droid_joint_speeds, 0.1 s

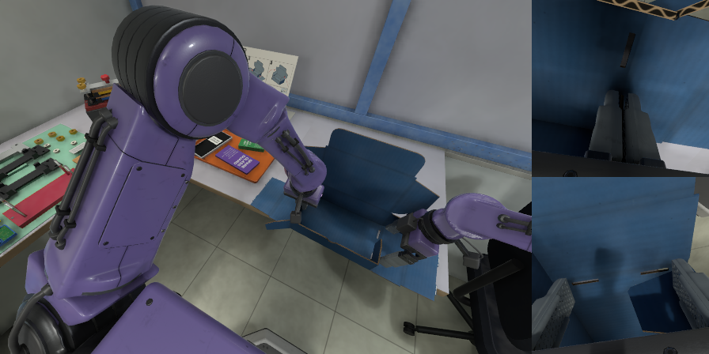R joints 127 37 38 109 -38 -51 -32, 480 -132 39, 2 31 -95, -100 6 0, 94. L joints 144 -9 16 110 -16 -22 43, 506 114 26, 27 0 -96, 1 100 0, 7. Torso joints 681. Base. Camera 114 36 575, 59 31 -75, 46 -89 0

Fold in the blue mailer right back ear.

[0.10, 0.56, -0.14, -0.06, -0.06, -0.37, -0.29, 0.00, -0.01, -0.01, 0.00, -0.01, 0.00, 0.01, 0.00, 0.94, 0.004, 0.000, 0.000, 0.00]
